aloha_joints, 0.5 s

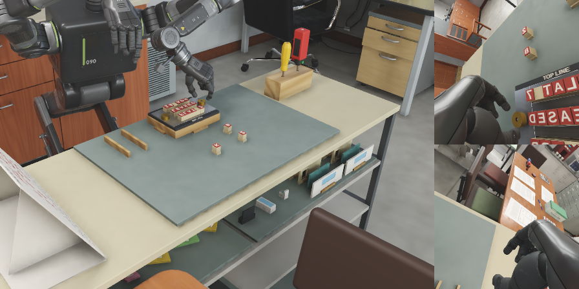R joints 140 23 -86 72 87 -92 49, 609 -103 322, 0 0 -100, 100 0 0, 21, tips 15 22 124, 15 72 126, 6 43 74, -10 40 66, -22 39 60. L joints 139 29 -117 116 88 -102 110, 473 195 81, -21 26 -94, -78 -63 1, 17, tips 15 -24 124, 15 -70 125, 6 -43 74, -10 -40 66, -21 -39 60. Torso joints 125. Base. Camera 1717 -582 793, -71 48 -52, 54 84 4
[2.432, 0.501, -2.041, 2.023, 1.535, -1.781, 1.919, 0.18, 0.015, -0.024, 0.124, 0.015, -0.070, 0.125, 0.006, -0.043, 0.074, -0.010, -0.040, 0.066, -0.021, -0.039, 0.060, 2.435, 0.402, -1.504, 1.261, 1.519, -1.607, 0.851, 0.22, 0.015, 0.022, 0.124, 0.015, 0.072, 0.126, 0.006, 0.043, 0.074, -0.010, 0.040, 0.066, -0.022, 0.039, 0.060, 0.125, 0.000, 0.000, 0.000]

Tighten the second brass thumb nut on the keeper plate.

[2.418, 0.415, -2.126, 1.901, 1.683, -1.798, 2.129, 0.18, 0.015, -0.024, 0.124, 0.015, -0.068, 0.125, 0.006, -0.044, 0.073, -0.010, -0.040, 0.066, -0.021, -0.039, 0.060, 2.432, 0.404, -1.504, 1.263, 1.520, -1.605, 0.852, 0.23, 0.015, 0.021, 0.124, 0.015, 0.072, 0.126, 0.006, 0.044, 0.074, -0.010, 0.040, 0.066, -0.021, 0.039, 0.060, 0.126, 0.000, 0.000, 0.000]
